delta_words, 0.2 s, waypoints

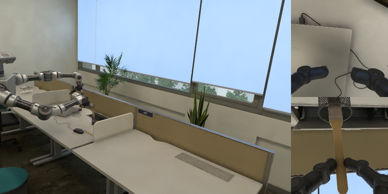R -486 665 2139, 45 57 69, -84 0 54, 8, tips 0 -12 144, 23 91 138, 0 13 146, -23 91 138. L -745 677 2564, -5 100 7, 93 7 -36, 28, tips 0 24 129, 23 -103 129, 0 -22 131, -23 -103 129. Base. Camera 861, 2 24 97, 100 -7 0

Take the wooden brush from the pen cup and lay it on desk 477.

R up 43 close 8t500516493i500493504m500476488r500493504 Lt500500500i500500500m500500500r500500500 B500500500
